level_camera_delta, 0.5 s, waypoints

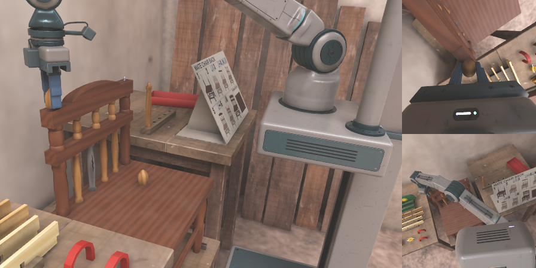R -312 234 713, -1 100 -1, 67 0 -74, 30. Base. Camera 1255, 3 38 93, 100 -8 0

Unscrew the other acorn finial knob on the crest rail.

R501500501501363500496 B500500500
